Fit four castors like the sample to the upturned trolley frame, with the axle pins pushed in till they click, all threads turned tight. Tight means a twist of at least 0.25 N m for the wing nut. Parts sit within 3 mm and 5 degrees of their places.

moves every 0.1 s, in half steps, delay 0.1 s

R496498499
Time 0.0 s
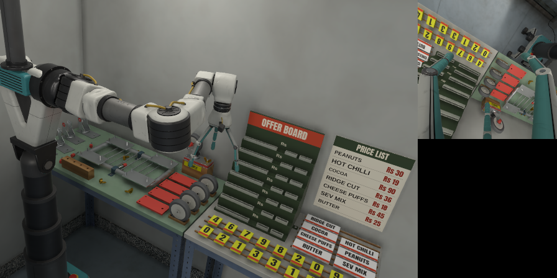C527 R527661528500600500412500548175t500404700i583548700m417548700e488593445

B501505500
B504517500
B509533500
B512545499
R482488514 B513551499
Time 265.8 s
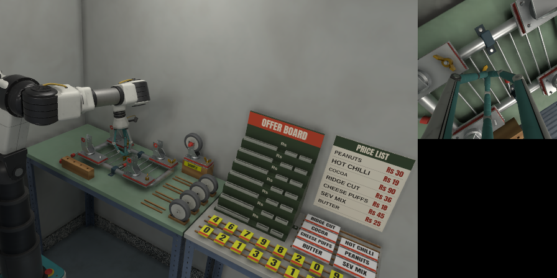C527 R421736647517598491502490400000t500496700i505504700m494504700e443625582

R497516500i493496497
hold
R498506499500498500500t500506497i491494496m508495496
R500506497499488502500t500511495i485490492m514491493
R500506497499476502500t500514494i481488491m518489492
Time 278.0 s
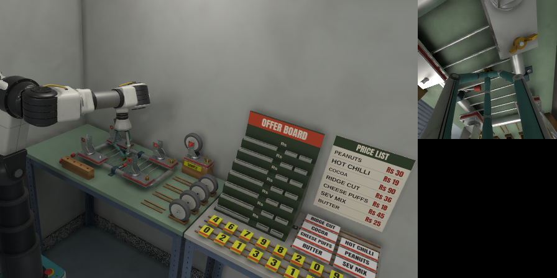C527 R421738646511599487599491514000t500496699i504503699m496503700e443628581

R501506498500538500500
R501506498499538502500
R501506498499538502500
R500506497500538500500
R498506499498538499500
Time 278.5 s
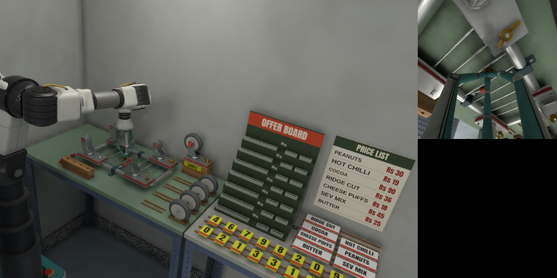C527 R421738646506599485599492486000t500496699i503503699m495503700e443629581

R500506497498538499500
R500506497497538500500
R500504497497538500500
R500504497496536499500
R500506497497536498500
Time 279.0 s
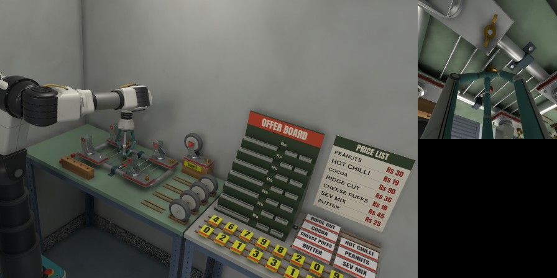C527 R420738646501598482591492460000t500496699i504503699m495503700e443630580

R500506497497538498500
R500506497497532498500
R500506497497520500500
R498496496t500511495i485490493m516491492
R498482496t500501498i496497497m505497496
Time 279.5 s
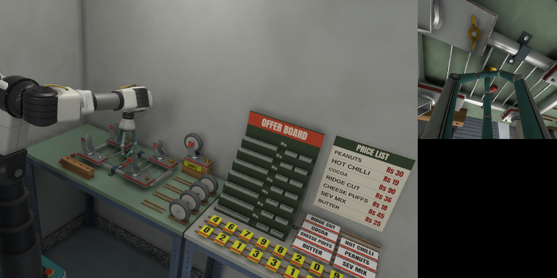C527 R420738646498598480581490442000t500496699i504503699m495503700e443631580

R498468496t500489500i508504500m492504499
R498456499t500486501i513507501m488507500
R497460498
hold
hold
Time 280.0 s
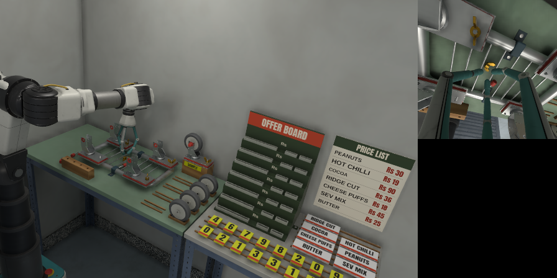C527 R421732645498598480581490442024t500481699i516509700m484509699e445628579

hold
hold
R497500500504540485500t500505500i495497500m504498500
R496502502505580471500
R495504504510612462500t500505500i495497500m504498500e487476513
R495504504514620460500t500505500i495497500m504498500
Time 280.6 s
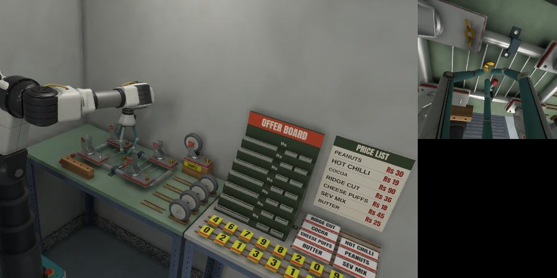C527 R421732645500598482568486428018t500485699i513508700m486508699e445626580

R496504502518622461500t500505500i495497500m504498500
R496504502520616462500t500505500i495497500m504498500
R496504499515584474500t500505500i495497500m504498500
Rt500505500i495497500m504498500
R498498499504516495500t500505500m504498500
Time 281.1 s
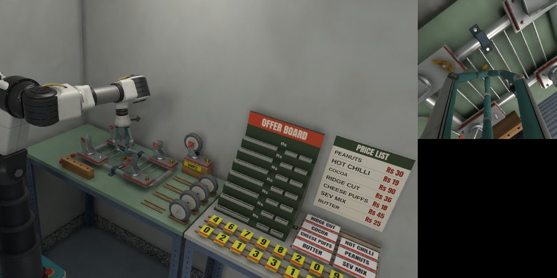C527 R421733646514598487488488401002t500493699i506503700m492505699e442621583

Ri497498499m504497500
Rt500503499i496497498m502498499
Rt500506497i492494496m506496497
R497502500
R497510500t500506498
R497518500500502500500i492495497
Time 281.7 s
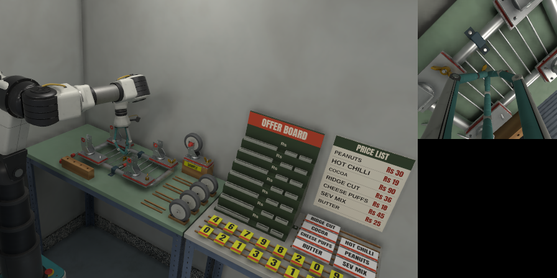C527 R421734646515598487481490402000t500495700i504503700m494503699e442621583

R496520499
R496520499
R497518498
R498514499i493495497
hold
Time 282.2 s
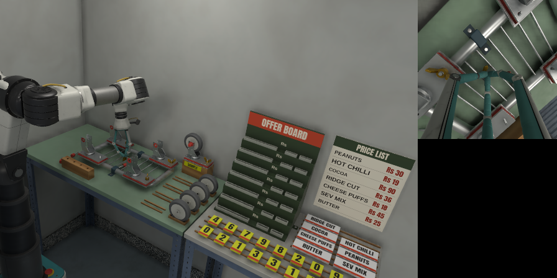C527 R421738647515598487480490402000t500495700i504503700m494503699e441624583

R498506499500494500500t500509496i487492494m512493495
R497506498499482502500t500515494i480487490m518489492
R498504496500470503500
R498504496500464503500t500513495i481487491m516489493
R499504494502462501500t500507498i488492495m509494496
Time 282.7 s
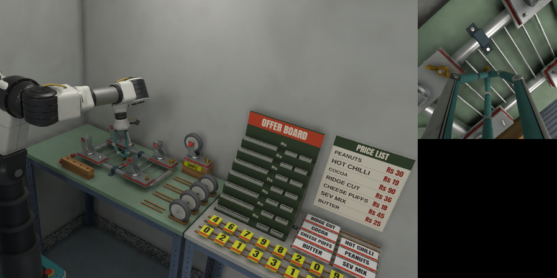C527 R421738647515598488488490401000t500497699i504504700m495504699e441624583

R498504496502462501500i489492495
R498504496500464503500
R498504496500464503500t500508497i488491494m511493495
R499504494500462503500t500509497i486490493m512492495
R499504494500462500500t500507498i488491495m509494497
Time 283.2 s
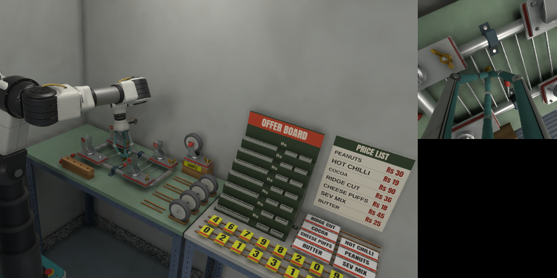C527 R421738647516599494515491401000t500497699i504504700m495504699e443623581

R498504496500462500500
R496504495500462500500
R496504495500462500500
R499504494500462500500e508492493
R499504494501462498500
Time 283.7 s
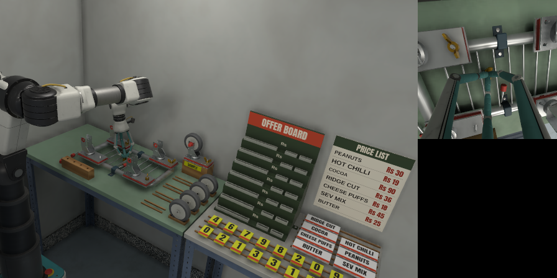C527 R421738647516599499541492409000t500497699i504504701m494504700e445622580

R499504494500462497500
R496504495500462497500
R499504494500462497500
R499504494500462497500
R499504494500464497500
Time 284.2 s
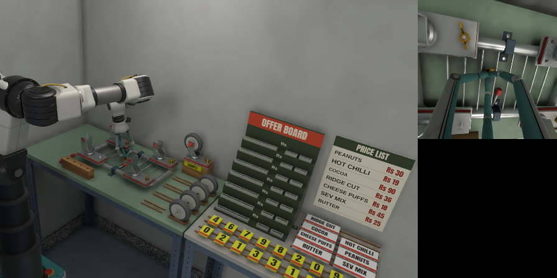C527 R421738647517598504564492424000t500497699i504504701m494504700e447619579

R498504496500464497500m510494496
R498506496500462497500
R498506496500468497500
hold
R500496497t500505498i491493495m508495496
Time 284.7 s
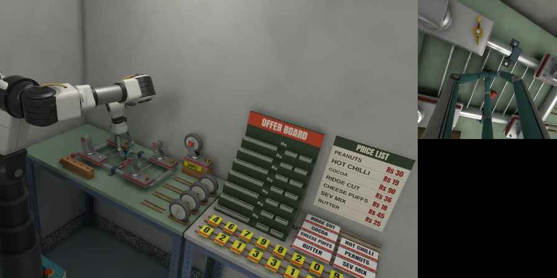C527 R421738647517598509582491443000t500497699i504504701m494504700e448618577

R500482497t500497499i500498497m500499498
R500468497t500487500i509504498m492504499
R498456499t500486501i512506500m489506501
R497460498m491505501
hold
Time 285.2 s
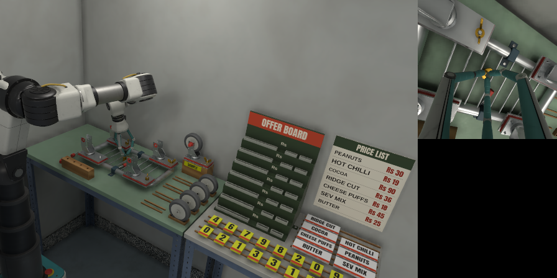C527 R421734646517598509584490446016t500485699i512507699m487507699e449616576

Rt500499500i502501500m499501500
hold
hold
hold
R496500502500540503500t500505500i495497500m504498500
R498502503499582504500
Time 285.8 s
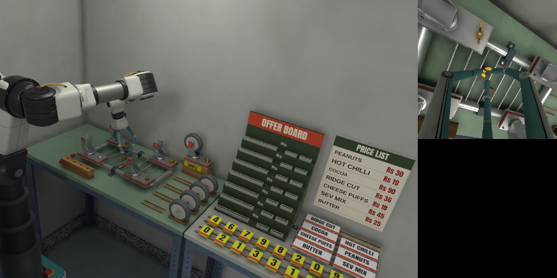C527 R421732646517598509584490446026t500481700i517510700m484510699e450614575

R496506505499616504500t500505500i495497500m504497500
R498506506499626502500t500505500i495497500m504497500e469522527
R496506505500626497500t500505500i495497500m504497500
R496504505498620493500t500505500i495497500m504498500
R498504503499586494500t500505500i495497500m504498500
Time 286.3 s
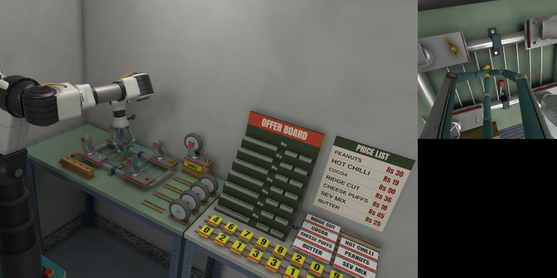C527 R421733646517598495525491404008t500490700i508505700m490505699e445618580

Rt500505500i495497500m504498500
Rt500505500m504498500
R497496498500502500500t500502499i498498499m501499499
Rt500506497i492495496m507496497
Rt500507497
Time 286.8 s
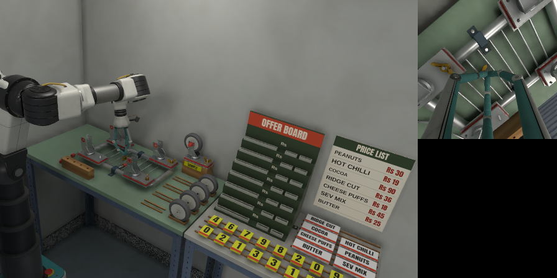C527 R421734646516598488488490401000t500494700i505503700m494504700e442620583

R497502500t500506498i492495497
R498510499
R498518499
R498520499
R497520500
R497518500
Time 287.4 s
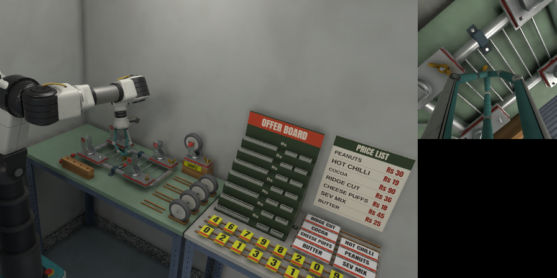C527 R421736646516598488488490401000t500495699i504503700m494503699e441622583

R496512499i493495497
R497506498
R497506498500494500500t500510496i487492494m512493495
R497506498500482500500t500515494i481488490m518489492
R498504496500472503500i480487490m518489492
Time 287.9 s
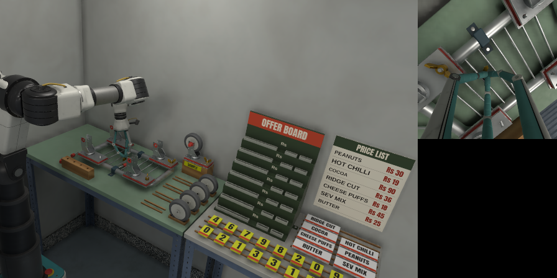C527 R421738646516598489488490401000t500496699i504504700m495504699e441623583

R498504496500466503500t500512496i484489493m514491494
R501504496500464503500t500507498i489492496m509494497
R500504497500462503500
R498504496500462503500i489492495
R498504496500462503500
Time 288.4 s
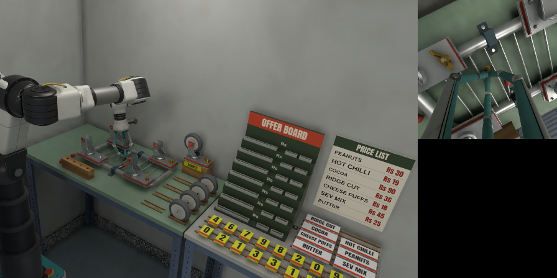C527 R421738647516598493511491401000t500497699i504504701m495504700e443623582

R498504496500462500500
R498504496500462500500
R499504494500462500500
R499504494500462500500
R499504494500462500500e508492493
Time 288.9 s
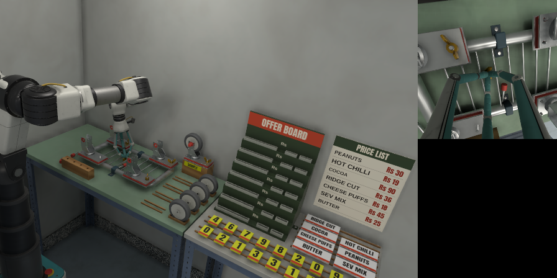C527 R421738647517599498538492408000t500497699i504504701m495504700e445622580

R499504494500462500500
R498504496500462500500
R498504496501462498500
R499504494500464497500
R499504494500464497500
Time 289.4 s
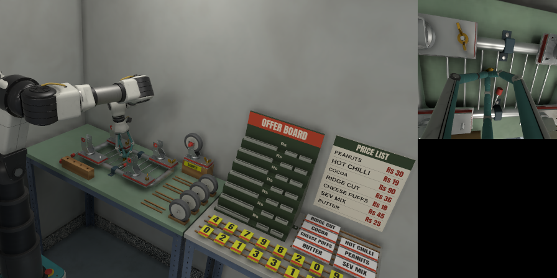C527 R421738647516599503562492422000t500497699i504504701m494504700e447619579

R499504494500462497500
R499504494500462497500
R498504496500462497500
R498504496500462497500
R498504496500470497500
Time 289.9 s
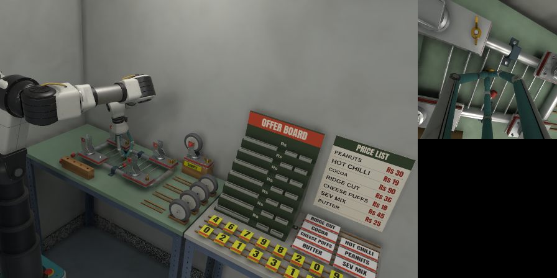C527 R421738646517598508579491439000t500496699i504504701m494503700e448618577

R498504496500480497500
R500496497t500505498i491493495m508495496
R500482497t500497499i500498497m500499498
R498468499t500488501i510504499m492504500
R497456500t500486501i512506500m489506501
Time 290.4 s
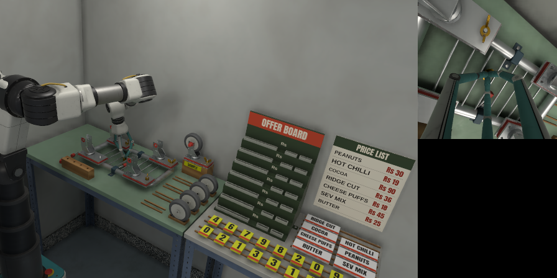C527 R421738646517598510588490453000t500495699i504503700m494503699e449618576

R497462498
R497476498m496503500
hold
Ri501500500
hold
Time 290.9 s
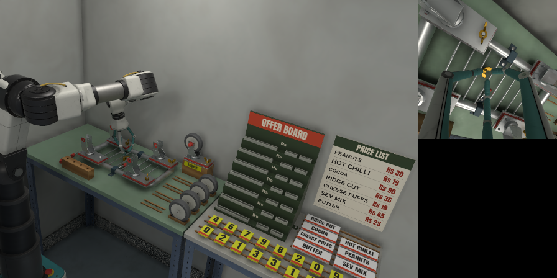C527 R421732646517598510588490453025t500481700i516509700m483510700e450614575

hold
R497500500500542503500t500506500i495497500m504497500
R498502503499582504500
R498504506499614504500t500506500i495497500m504498500e471518528
R497504508499624502500t500506500i495497500m504498500
R496506505500626497500t500506500i495497500m504498500
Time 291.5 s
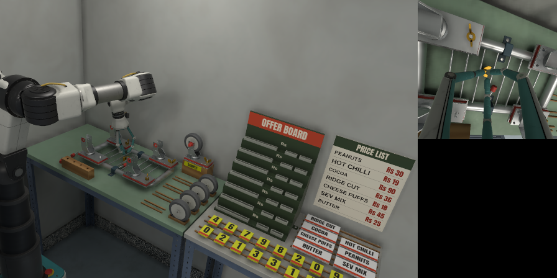C527 R421732646517598504565491424014t500487700i512506700m487507699e448616577

R498506503499618494500t500506500i495497500m504498500
R496504502499584494500t500506500i495497500m504498500
Ri495498500m504498500
Rm504497500
Rm505497500
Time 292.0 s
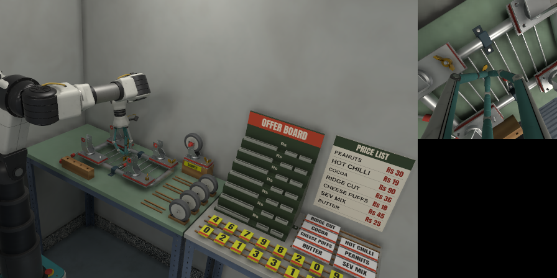C527 R421734646517598490498490401000t500495700i505504701m493504700e442619583

Rt500506498i493495497m505497498
R498498499500500500500
hold
Ri493495497m505497498
Ri492495497
hold
hold
Ri493495497
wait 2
R498504499
R498514499
R498520499i493496497
